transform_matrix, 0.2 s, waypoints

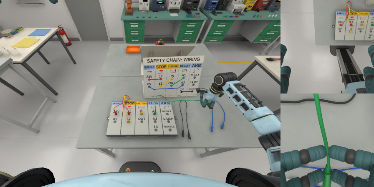R 491 -414 940, 1 0 -100, 97 -23 1, 0, tips 19 -7 109, 19 8 108, -19 11 108, -19 -11 108. L 467 270 1469, 0 0 -100, 0 -100 0, 112, tips 19 66 131, 19 -66 131, -19 -66 131, -19 66 131. Base. Head 0 53. Camera 127 -1 1524, 60 0 -80, 0 -100 0
right matrix: 0.227 0.974 0.012 0.491 0.974 -0.227 0.001 -0.414 0.004 0.011 -1.000 0.940; gripper: 0.000; thumb: 0.019 -0.007 0.109; index: 0.019 0.008 0.108; middle: -0.019 0.011 0.108; ring: -0.019 -0.011 0.108
left matrix: 1.000 0.000 -0.001 0.467 0.000 -1.000 0.000 0.270 -0.001 0.000 -1.000 1.469; gripper: 0.112; thumb: 0.019 0.066 0.131; index: 0.019 -0.066 0.131; middle: -0.019 -0.066 0.131; ring: -0.019 0.066 0.131
base: 0.000 0.000 0.000
head: 0.001 0.919

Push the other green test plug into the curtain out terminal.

right matrix: 0.332 0.943 0.027 0.510 0.941 -0.333 0.066 -0.361 0.071 0.003 -0.997 1.006; thumb: 0.019 -0.002 0.105; index: 0.019 -0.001 0.102; middle: -0.019 0.002 0.101; ring: -0.019 -0.002 0.103
left matrix: 1.000 0.000 -0.001 0.469 0.000 -1.000 0.000 0.270 -0.001 0.000 -1.000 1.468
